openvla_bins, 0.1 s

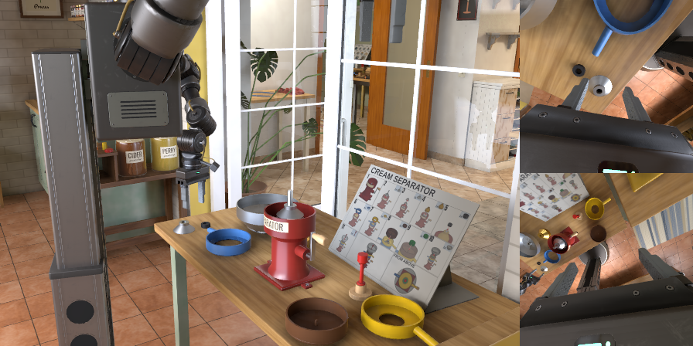R 222 -255 938, 0 96 28, 25 27 -93, 110. L -221 97 1695, 0 96 28, -61 21 -76, 62. Base. Camera 678, 0 -96 -28

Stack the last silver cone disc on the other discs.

128 128 128 128 128 128 255 120 131 137 128 128 126 144 128 128 128
